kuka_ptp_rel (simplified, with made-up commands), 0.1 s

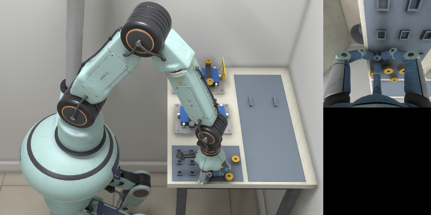R joints 18 17 126 10 24 -87, 349 -120 5, 5 0 -100, 51 86 2, 19, tips 0 -16 132, 15 9 133, -15 9 132. Torso joints 192. Base. Camera 194 -843 1209, 0 64 -77, 100 -1 -1

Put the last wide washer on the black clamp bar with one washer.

GRIP(11.7)
SET_thumb({thumb_x 0.0, thumb_y 0.5, thumb_z 1.0})
SET_index({index_x -2.5, index_y -1.3, index_z 0.1})
SET_middle({middle_x 2.5, middle_y -1.3, middle_z 0.1})
